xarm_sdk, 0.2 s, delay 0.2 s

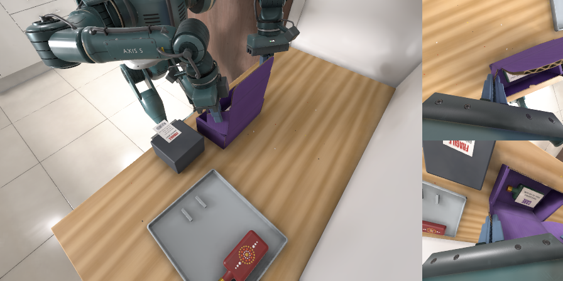R 585 -152 151, 20 18 -96, -67 75 0, 2. L 554 73 153, 24 -12 -96, -45 -89 0, 2. Base. Camera 836 -390 545, -43 36 -83, 65 76 -1
right.set_servo_cartesian([585.2, -151.9, 151.3, -179.9, 15.3, -138.2])
right.set_gripper_position(18)
left.set_servo_cartesian([553.5, 72.6, 152.7, -180.0, -15.4, -26.8])
left.set_gripper_position(18)
base.move(0.0, 0.0, 0.0)

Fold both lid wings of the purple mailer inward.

right.set_servo_cartesian([580.7, -145.1, 151.4, -180.0, 15.1, -156.2])
right.set_gripper_position(0)
left.set_servo_cartesian([551.0, 64.1, 152.9, -180.1, -15.1, -8.6])
left.set_gripper_position(0)
base.move(0.3, -0.2, 0.0)
